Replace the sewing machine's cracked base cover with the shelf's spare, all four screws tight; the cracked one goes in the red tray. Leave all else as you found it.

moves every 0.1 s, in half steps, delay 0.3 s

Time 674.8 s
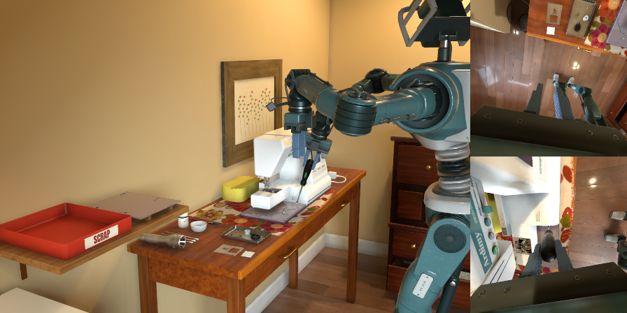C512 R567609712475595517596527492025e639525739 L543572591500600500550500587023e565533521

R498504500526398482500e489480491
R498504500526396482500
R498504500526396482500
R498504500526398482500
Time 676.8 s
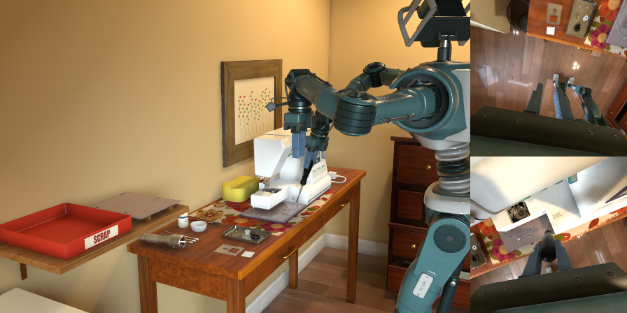C512 R567608712475595517578509562025e637522738 L542572591500600500550500586023e565533521

R500500500474604520500
R502500500474602520500e507516505
R502500498474602518500
R500500498474602518500
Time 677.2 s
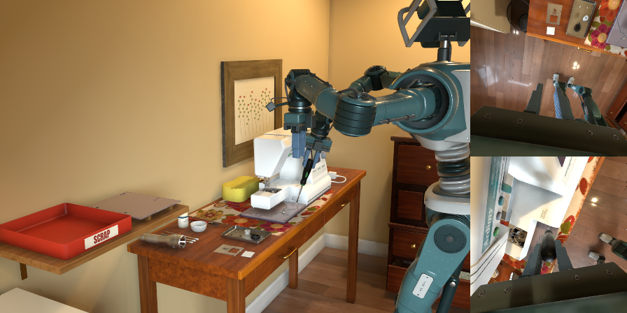C512 R567608712475595517595527487025e639526740 L542572591500600500550500587023e565533521

R500500500474602518500
R500500500474602520500e504518504
R500500500474604520500
R500500500474604518500
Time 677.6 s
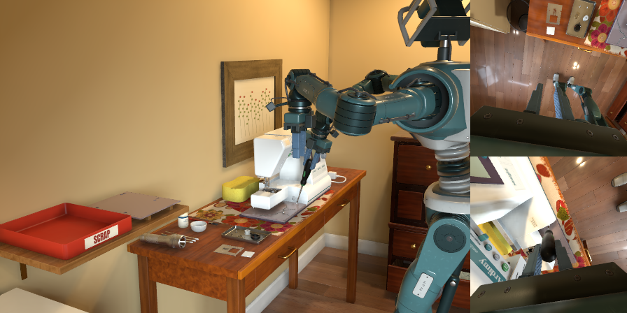C512 R567608712475595517554529421025e640530741 L542572591500600500550500586023e565533521

R500500500474602518500e504516502
R500500500474602518500
R500500498474602520500
R500500498474604520500
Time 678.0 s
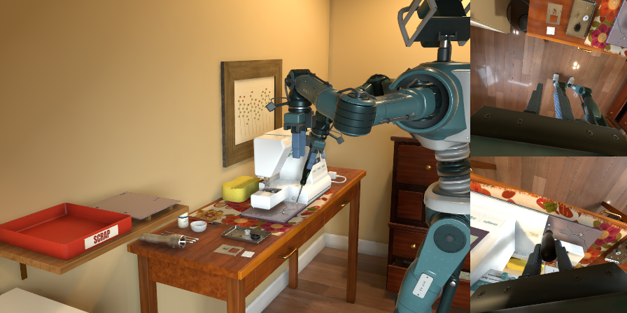C512 R568608712475595517478512403025e641534741 L542572591500600500550500586023e565533521

R500500500474604518500e506520501
R500500500474602518500
R500498500474602518500
R500500500474602518500e504518500
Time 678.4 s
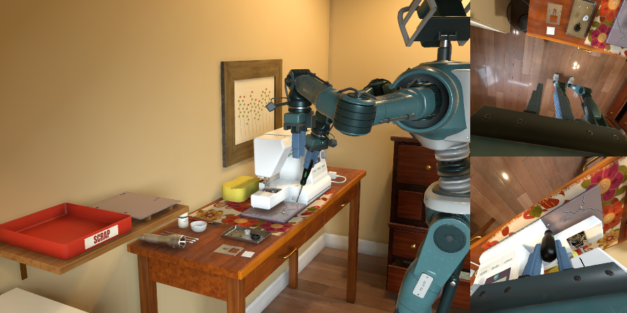C512 R567608712475595518422491438025e643538741 L542572591500600500550500586023e565533521

R500500500476596518500
R500500500485560511500
R500500500494522505500
hold
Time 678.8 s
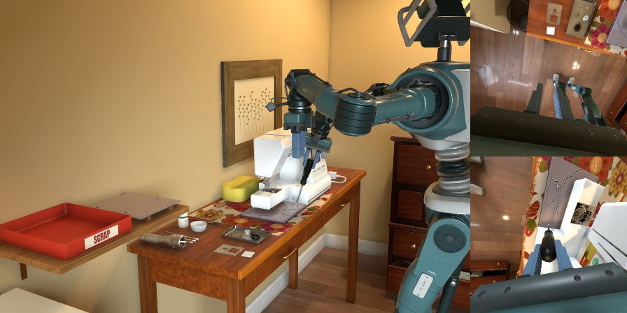C512 R567608712475595518407471522025e644544741 L542572591500600500550500586023e565533521

hold
R500498498
hold
R500502500
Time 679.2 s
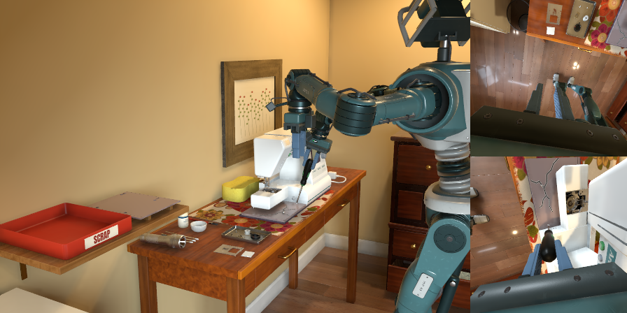C512 R567608712475595518413470540025e644544741 L542572591500600500550500586023e565533521

R500508500
hold
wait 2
R498504502509458491500
R500504500521414484500
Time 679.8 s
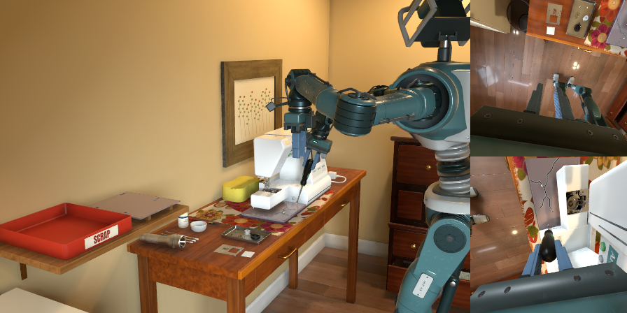C512 R567609712475595518413469540025e644545741 L543572591500600500550500586023e565533521

R500504500526398482500e496474502
R500504500526396482500
R500504500526396480500
R500504500526396482500
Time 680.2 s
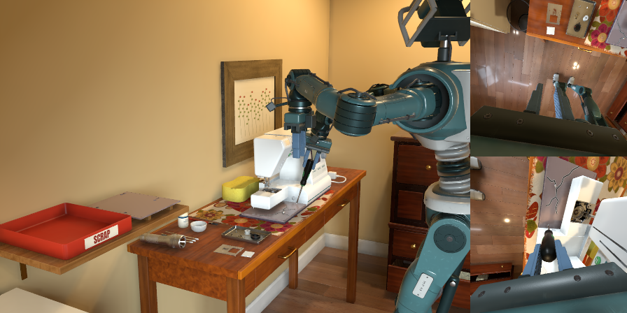C512 R567609712475595518403476489025e643541741 L543572591500600500550500586023e565533521

R500504502526396482500e494478499
R500504502526396480500
R500504502526396480500
R500504502526396482500e492476497
